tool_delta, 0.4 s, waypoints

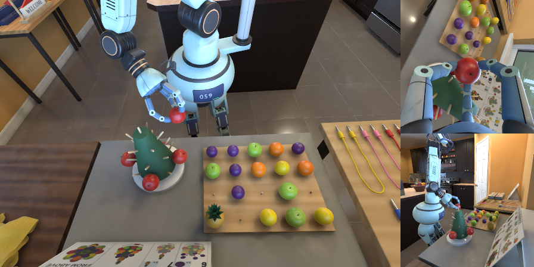R -112 443 424, 56 69 -46, -4 -53 -85, 46, tips 0 -30 146, 27 16 146, -27 15 146. Base. Camera 1426, -6 80 60, 100 7 0

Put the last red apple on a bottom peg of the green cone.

R400415483462488512485t500513495i483490493m518491493 B500500500
